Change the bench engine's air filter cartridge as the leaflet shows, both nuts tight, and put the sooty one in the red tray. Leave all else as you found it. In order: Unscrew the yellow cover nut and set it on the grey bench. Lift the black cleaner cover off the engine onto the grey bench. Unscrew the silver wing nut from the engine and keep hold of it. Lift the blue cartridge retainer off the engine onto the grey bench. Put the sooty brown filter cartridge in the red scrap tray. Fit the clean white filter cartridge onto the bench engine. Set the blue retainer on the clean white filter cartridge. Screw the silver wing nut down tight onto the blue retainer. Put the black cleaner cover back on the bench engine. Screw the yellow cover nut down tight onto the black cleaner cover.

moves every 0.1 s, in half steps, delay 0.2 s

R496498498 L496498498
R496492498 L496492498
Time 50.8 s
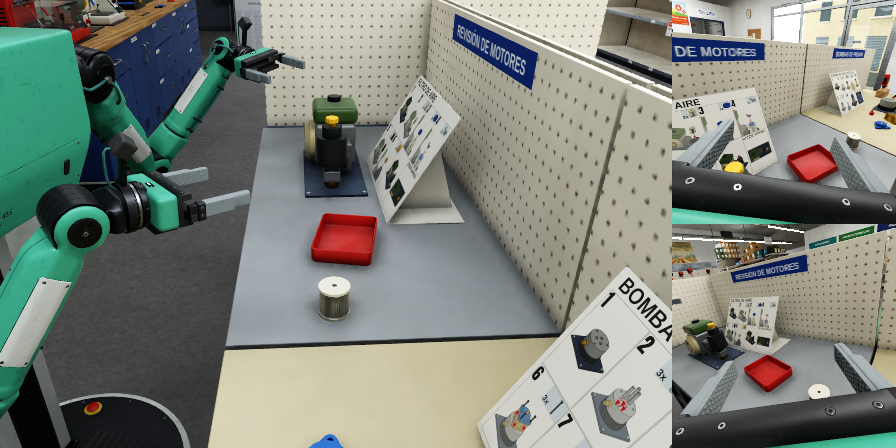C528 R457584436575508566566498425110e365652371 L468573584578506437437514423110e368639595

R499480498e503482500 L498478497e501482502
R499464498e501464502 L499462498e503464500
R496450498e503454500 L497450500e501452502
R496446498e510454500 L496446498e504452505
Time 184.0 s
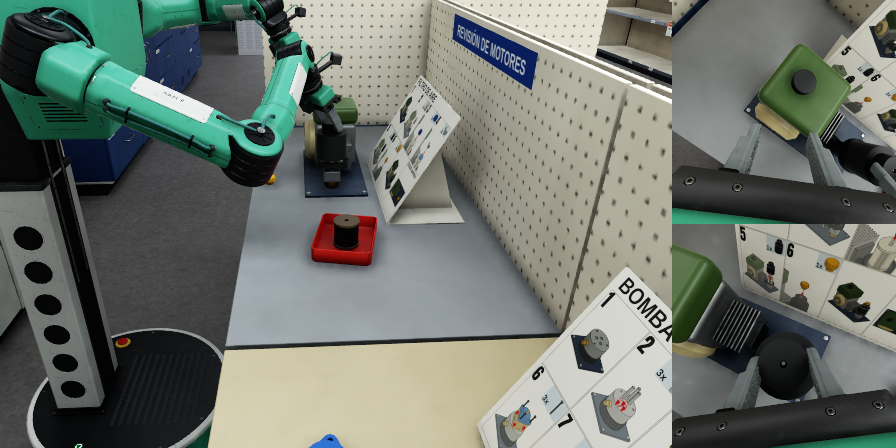C528 R496612590540586532562500422050e459589483 L475590643542590511551486415052e392551707

R498508498
hold
hold
R498502498500500500522
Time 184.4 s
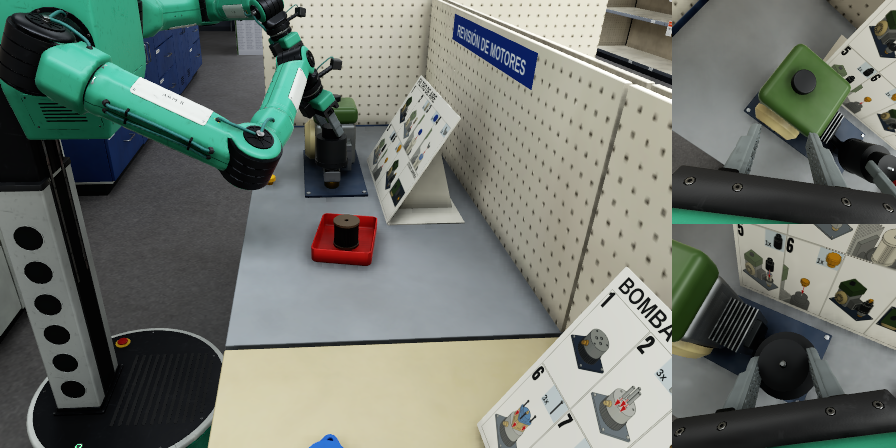C528 R496614590540586532562500422050e458590483 L475590643542590511551486415052e392551707

hold
hold
hold
hold
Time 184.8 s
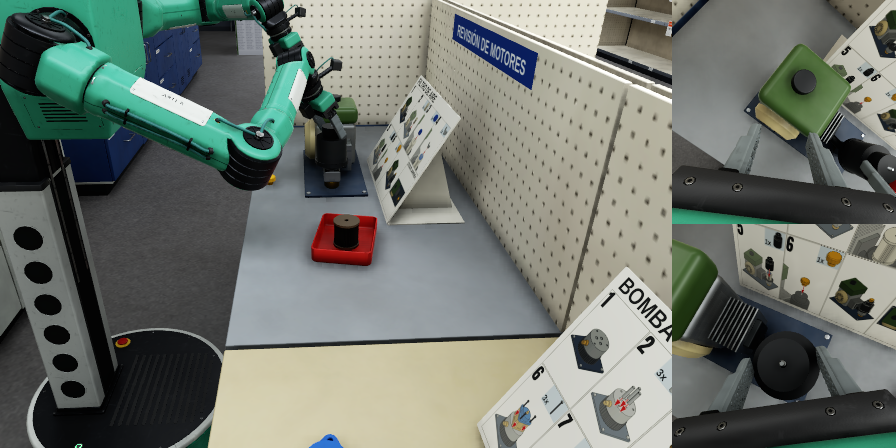C528 R496615590540586532562500422072e458591483 L475590643542590511551486415052e392551707

hold
R490474493 L487498475498496504500
R485450485 L477500451494492506500e535496486
R481428473500504500500e508478492 L466502424491486510500e557498479
R480424459500508502538 L457504408491482512500e574504466
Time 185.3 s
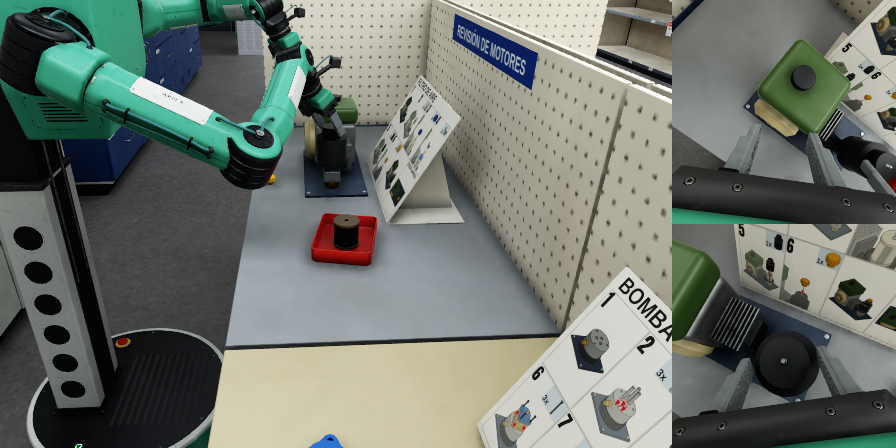C528 R495610589540586532562500422072e459589482 L473590638540591510554486417052e395550706

R480446433498512504500 L451506397489482513500e580510460
R481476407498516506500 L453506397489482515500e583508454
R480494393498518504500 L453516399489480517500e583512446
R478502391498518504500 L453530403489476517500e577522444
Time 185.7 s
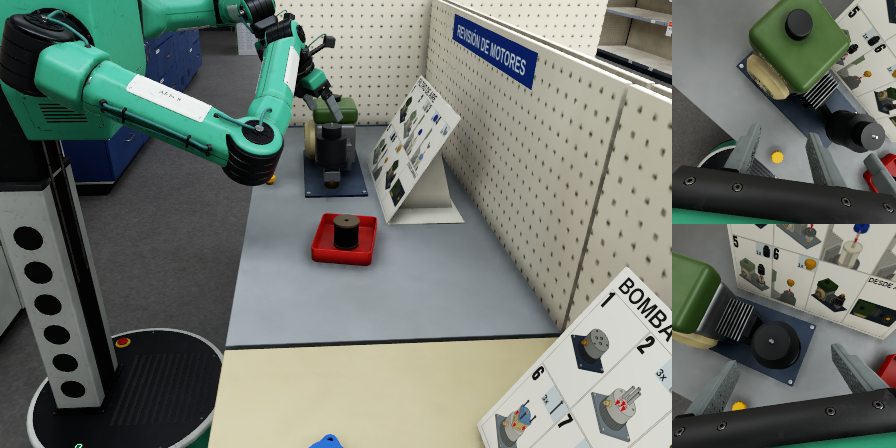C528 R491599576541587528556501417110e459586474 L464592618530595508566485426052e411551698

R480504391498518504500 L456552416489474517500e563536449
R480504393498516504500 L466572432489474519500e546546456
R480506393498516504500 L474592455491474520500
R480504395498516504500 L481600473493476518500
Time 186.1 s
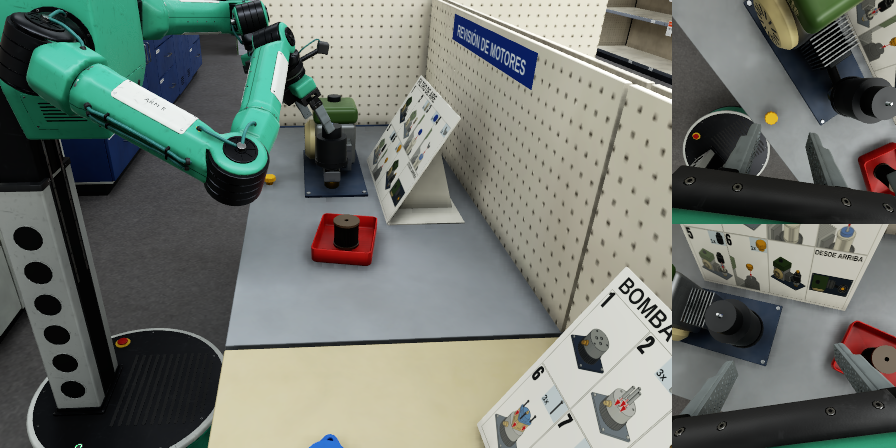C528 R487600553542588522545501411110e454588457 L455602600516599504580490440052e425558688

R481504399498516504500 L487606487493478516500
R483502409498514504500 L492604496493480516500
R486502429498512502500 L494600500495486512500
R489502451498508502500 L496592500498492506500e488540495
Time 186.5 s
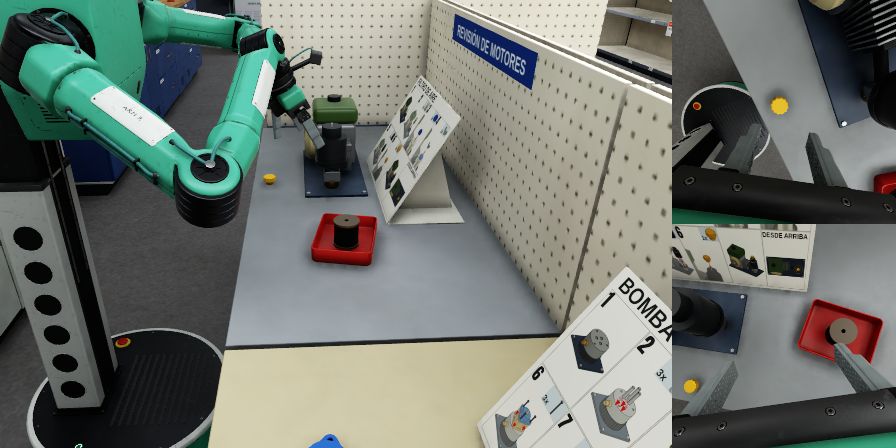C528 R484601532542589517535501406110e445588439 L453625597503600501589498455052e424571685

R493500476 L496572500e492526496
L498548500
L498524500
R498500500
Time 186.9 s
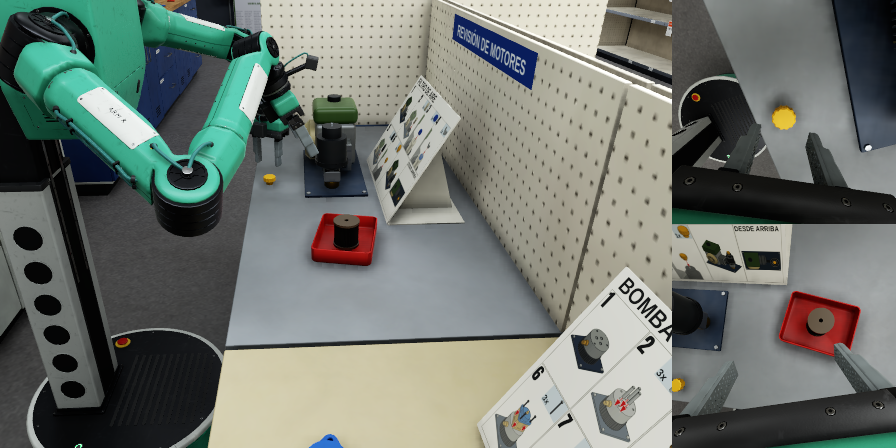C528 R482601526542590515531501405110e442587434 L453640597499600500591501458052e422577684

hold
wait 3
L500498502
hold
hold
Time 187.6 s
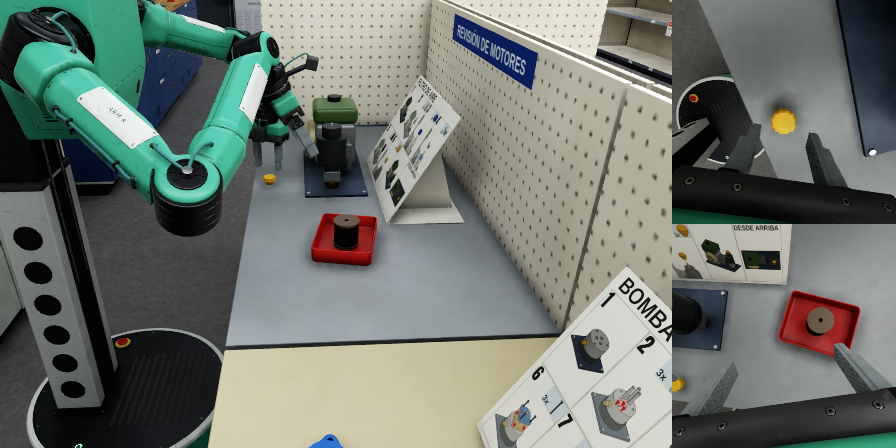C528 R482601526542590514531501405110e442587434 L453642597500600500591500458052e422578684

hold
L498520504
L498542506
L498550504
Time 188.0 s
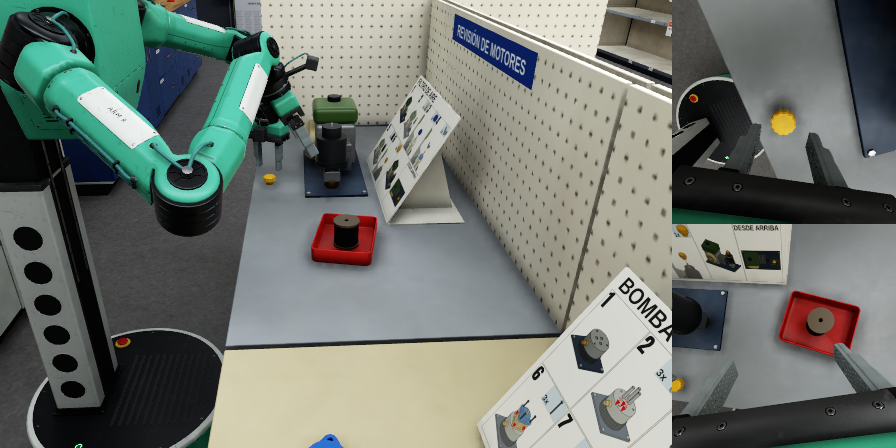C528 R482601526542590514531501405110e442587434 L453642597500600500591500458052e422578684

L498542500
L498524500
hold
R498498500
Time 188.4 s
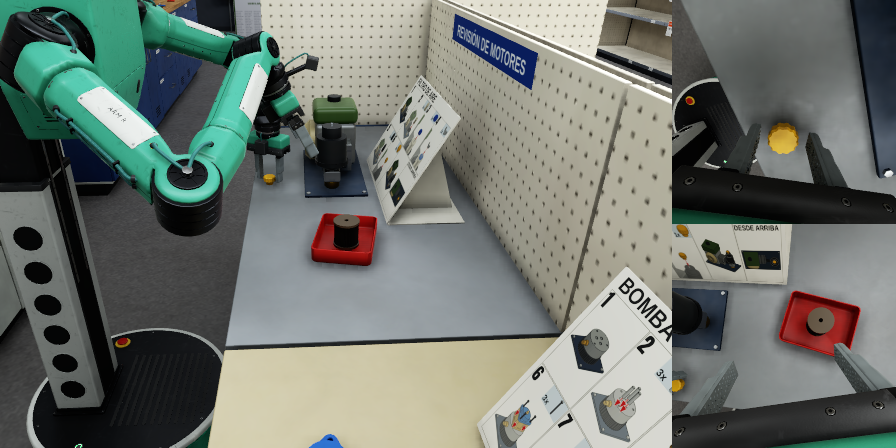C528 R482601526542590514531501405110e442587434 L453652598500600500591500458052e420583683

L498498500500500500460
L498498500500500500460
L498498500500500500460
L498498500500500498467
hold
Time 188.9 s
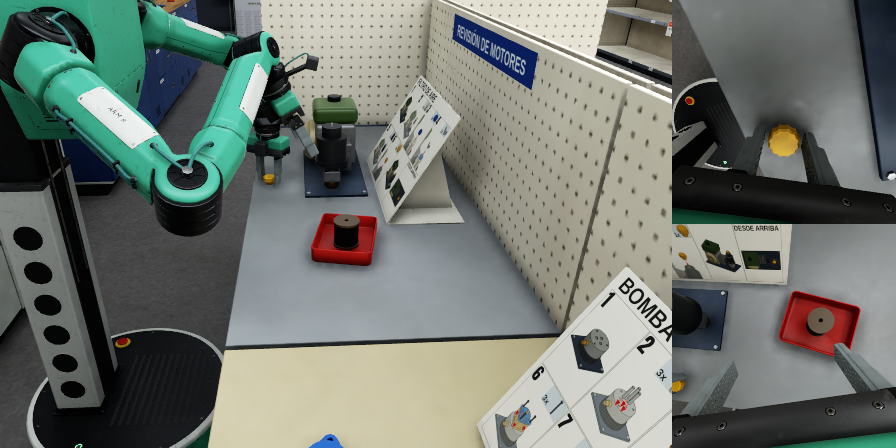C528 R482601526542590514531501405110e442587434 L453652598500600500591500458033e420583683

L498498500500500500500
hold
hold
hold
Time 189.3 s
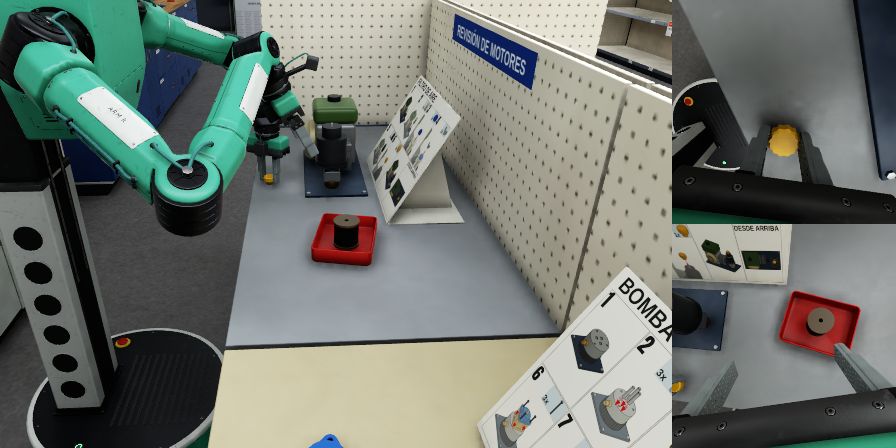C528 R482601526542590514531501405110e442587434 L453652598500600500591500458032e420583684

hold
L498472500
L498440500
L500412500e514458507
L498394498500498500500e518450507
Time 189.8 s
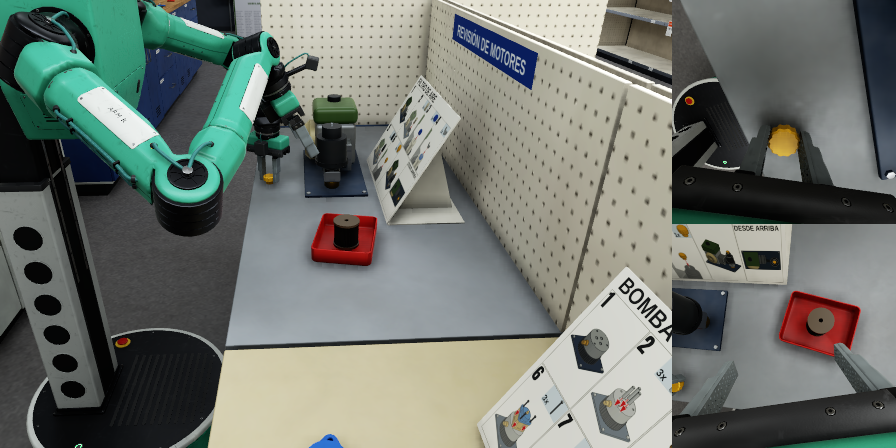C528 R483601526542590514531501405110e442587434 L453648598500600500591500458032e420580684

L498386498500492500500e518450503
L500384500500484500500
R498498500 L504384500500480502500
L510388499502478502500
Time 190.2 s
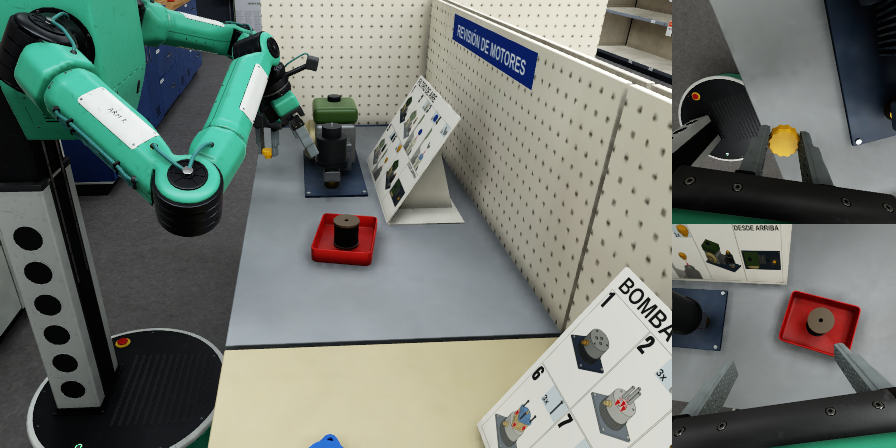C528 R482601526542590514531501405110e442587434 L453629598501600500592499460032e423572686

L530396492502476500500
L555410487500474500500
L581436482500474500500e542464466
L599464479500474500500
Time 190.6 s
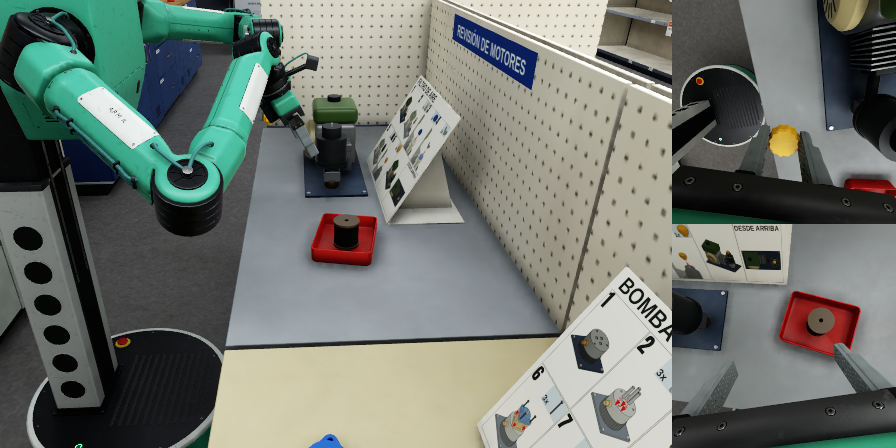C528 R482601526542590514531501405110e442587434 L456606597500600500597500475032e427563684

L607484478500476500500
L609496478500478498500
L605506480500478496500
L595512481500480496500
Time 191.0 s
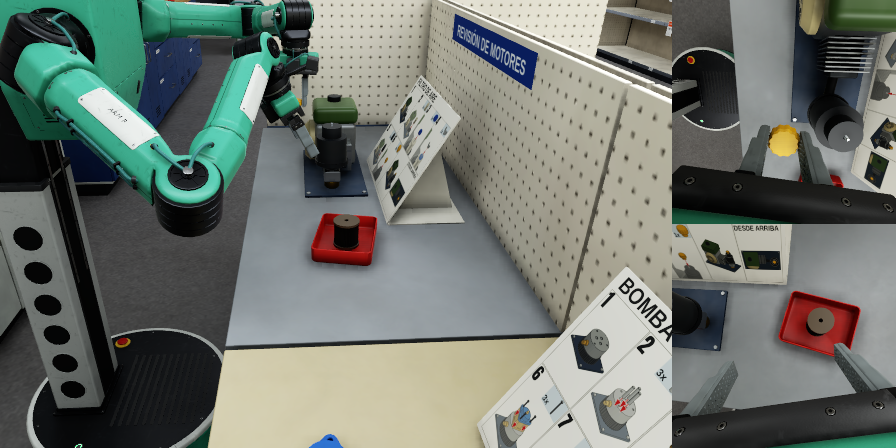C528 R483601526542590514531501405110e442587434 L476596593499600500600501494032e436557676

L563524485500484498500
L530534492500488498500
L510526499
L500510502500498498500
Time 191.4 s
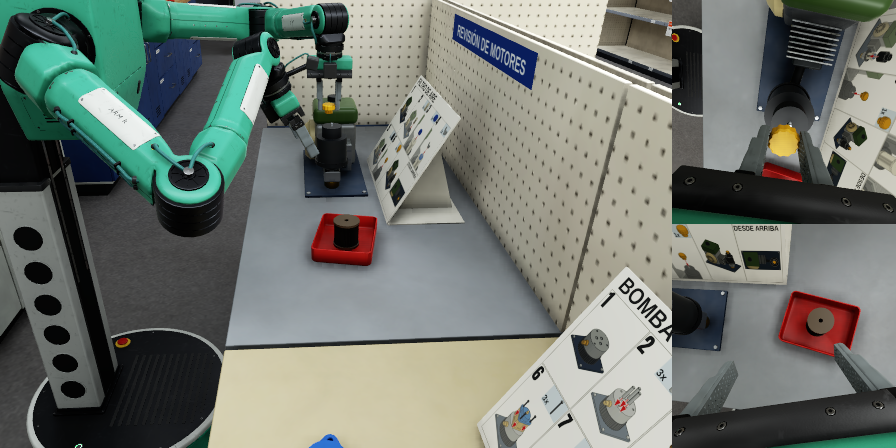C528 R483601526542590514531501405110e442587434 L496600589499600500600501509032e444559665

hold
hold
L498504502
L498512502502500500500
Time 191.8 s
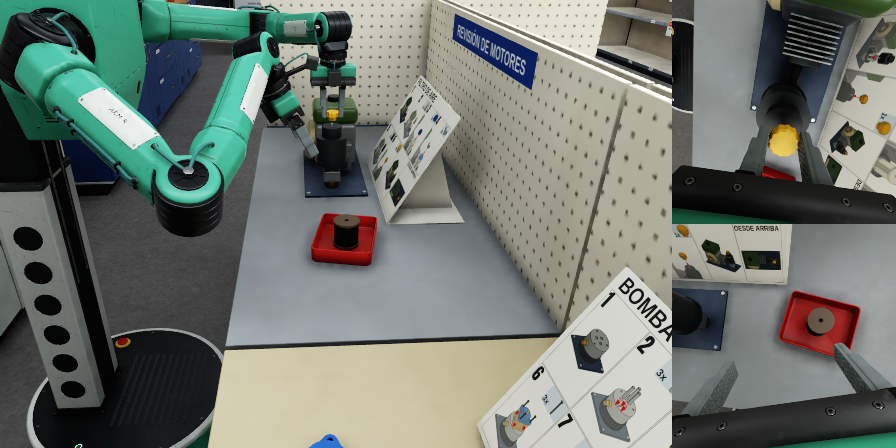C528 R482601526542590514531501405110e442587434 L496602589500600500599500511032e444560665

L496514502
L496512500
hold
L498502500
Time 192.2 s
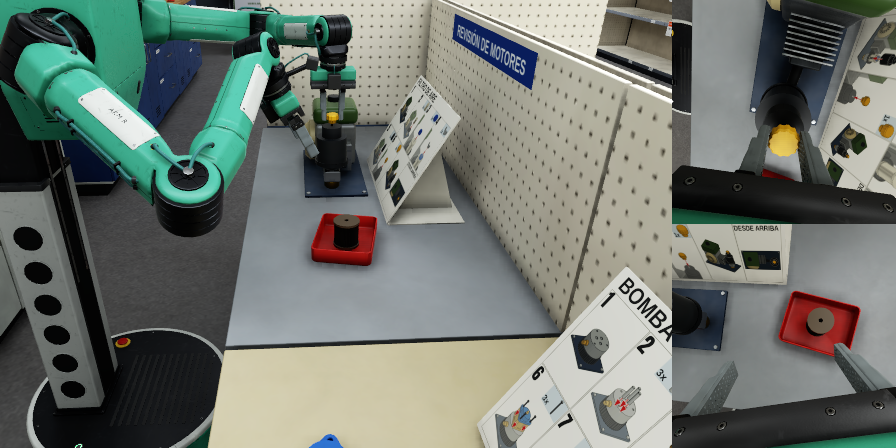C528 R483601526542590514531501405110e442587434 L496605589500600501599500511032e443560665

hold
hold
L498502500498544500500
L498502500498588500500
L498502500500608500500
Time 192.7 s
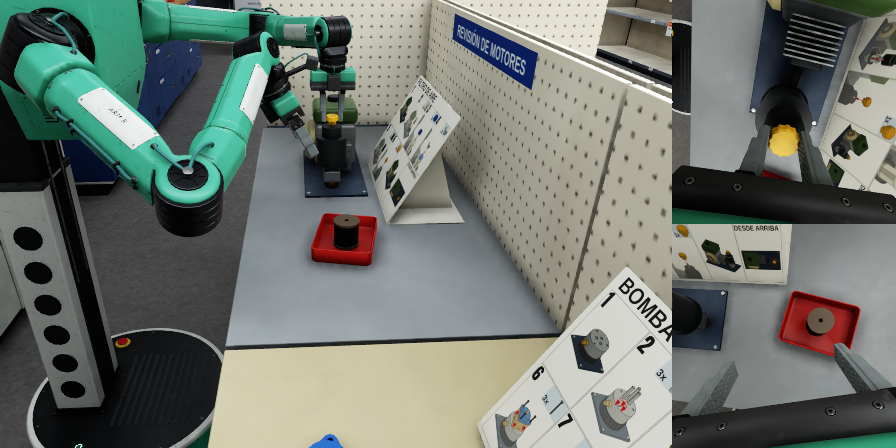C528 R482601526542590514531501405110e442587434 L496605589500600501600500508032e443561665

L498502500500612502500
L498502500498612502500
L498502500498610502500
L496502500500610502500
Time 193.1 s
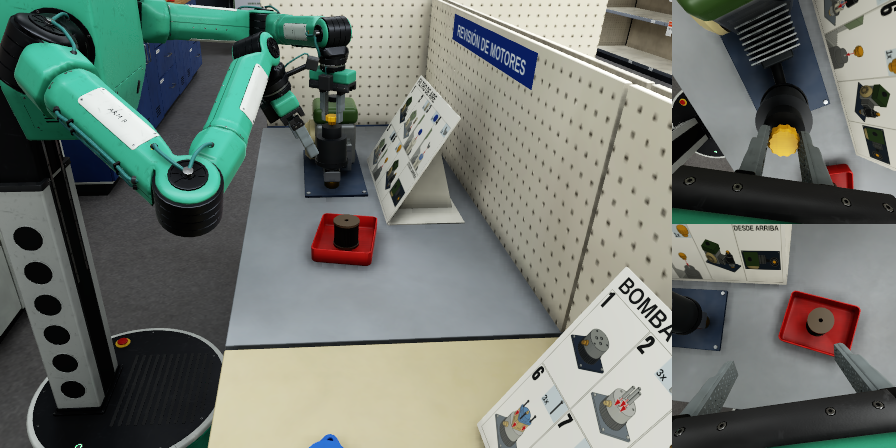C528 R482601526542590514531501405110e442587434 L496605589500600501583500444032e443559665

L496502500500612502500
L496502500500612502500
L496502502500610502500
L496502502500610502500
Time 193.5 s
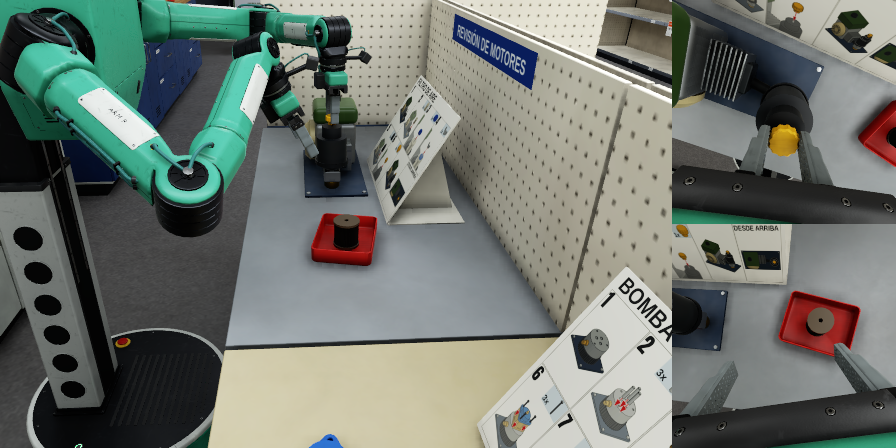C528 R483601526542590514531501405110e442587434 L496605589501600500508500400032e444558665

L496502502500612504500e502490498
L496502502500612504500
L498502502500612504500
L498502502500610504500
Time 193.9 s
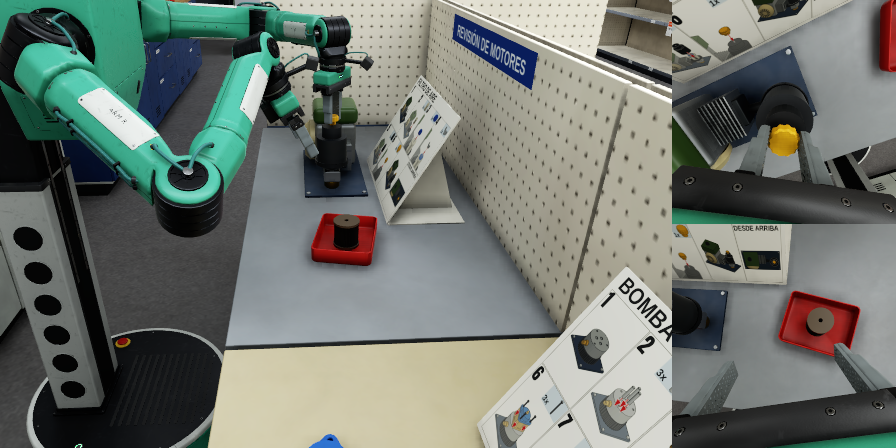C528 R482601526542590514531501405110e442587434 L496605589501600500434501425032e444556666

L498502502500610504500
L498502504500610504500
L498502504500610504500
L498502504500610504500
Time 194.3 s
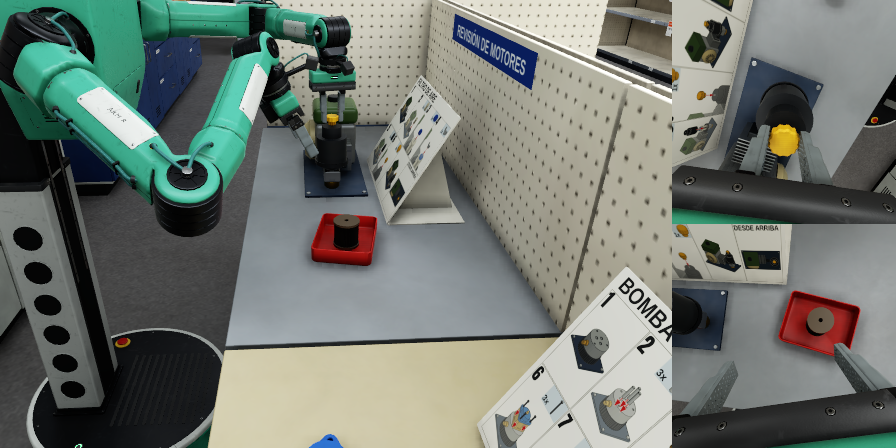C528 R482601526542590514531501405110e442587434 L496605589501600500401501486032e444555666

L500502502500610504500
L500502502500610502500
L500500502500610502500
L500500502502612502500
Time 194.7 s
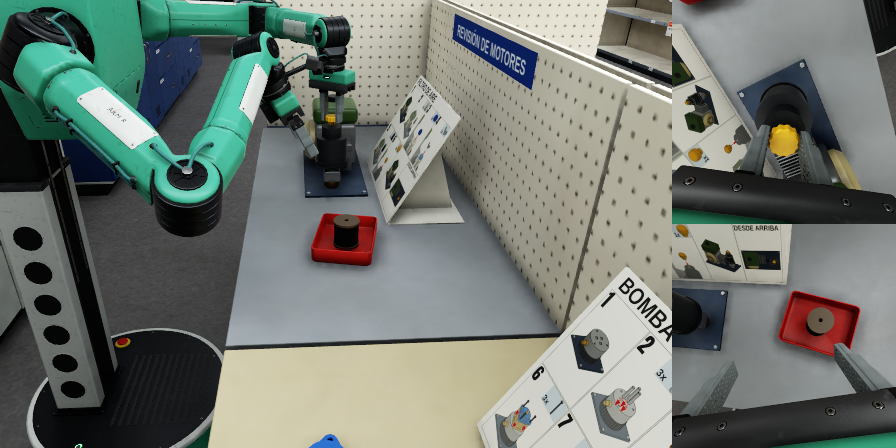C528 R482601526542590514531501405110e442587434 L496605589501600500421501561032e444554666

L500500502500612502500
L500500502500610502500
L502500500500610502500
L502500500500610500500e504492494
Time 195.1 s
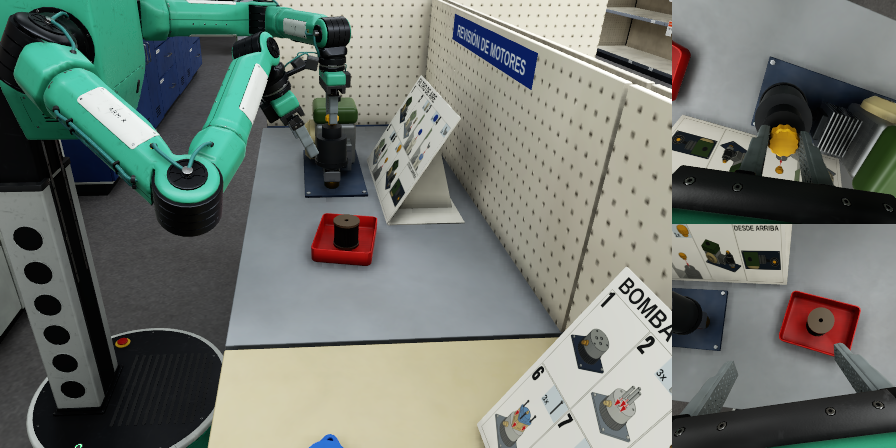C528 R482601526542590514531501405110e442587434 L496605589500600500499500600032e444553666

L502500500500604500500
L502500500500566500500
L500500500500526500500
hold
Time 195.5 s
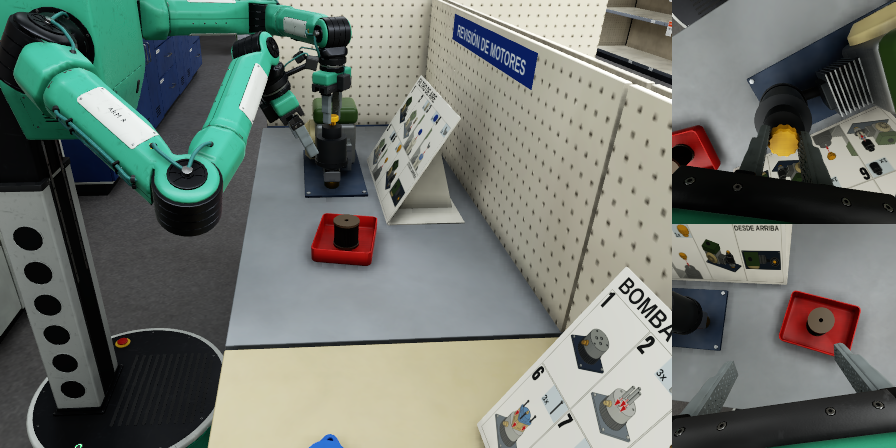C528 R482601526542590514531501405110e442587434 L496605589500600501562500578032e444552666

hold
L500500498500454500513
L500500498500410500500
L500500498500390498500
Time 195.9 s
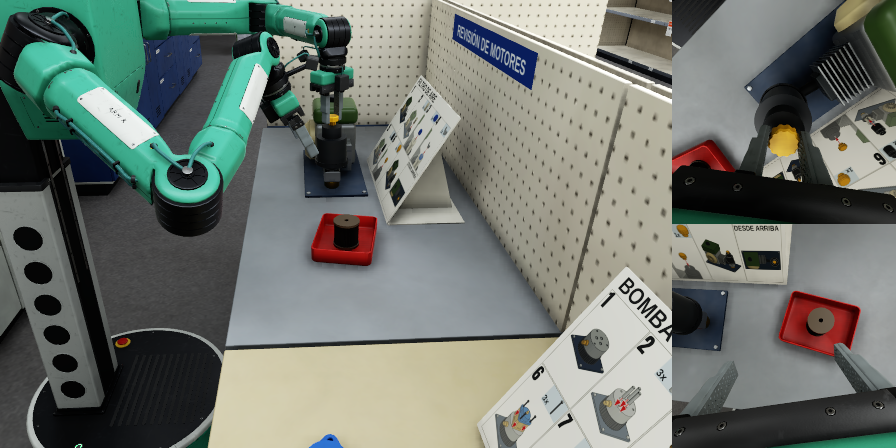C528 R482601526542590514531501405110e442587434 L496605589500600501571500571032e444552666

L498498500500388498500
L496498502500388498500
L496498502500388498500
L498498500500388498500e502502496
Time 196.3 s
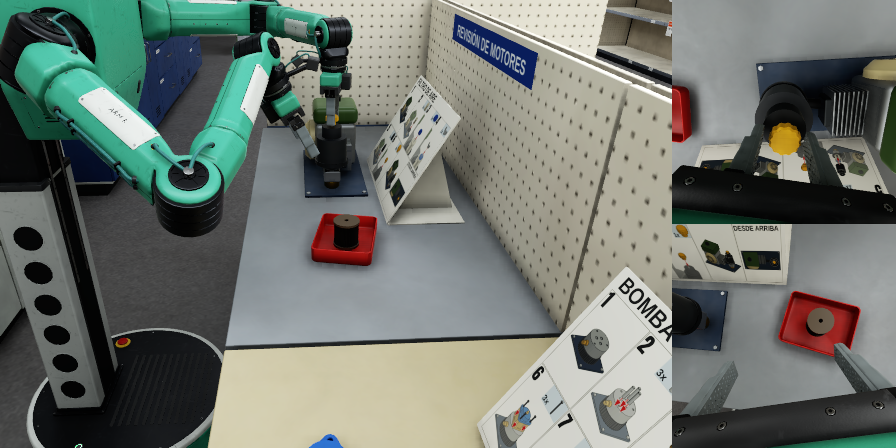C528 R483601526542590514531501405110e442587434 L497606589500600500496500600045e444554666

L498498500500388500500
L498498500500388500500
L498498500502388498500
L498498500502388498500
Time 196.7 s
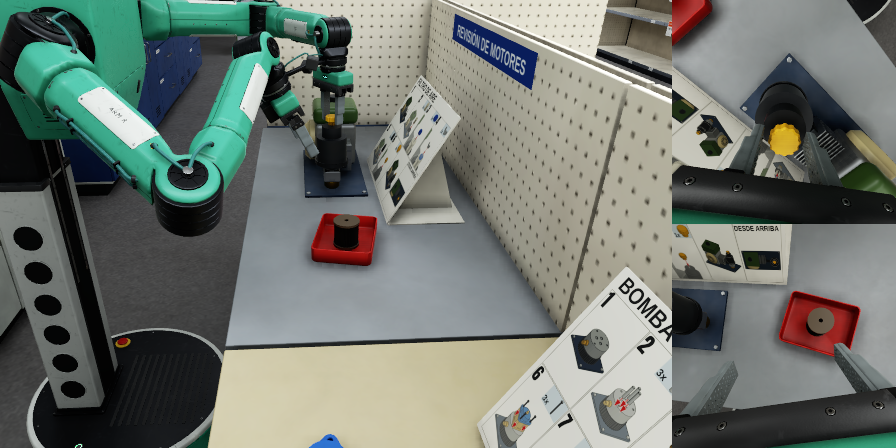C528 R483601526542590514531501405110e442587434 L496606589500600500431500572045e444554666

L498498500500388498500
L498498500500390498500
L498498500500388498500
L496498500500388500500e502502496
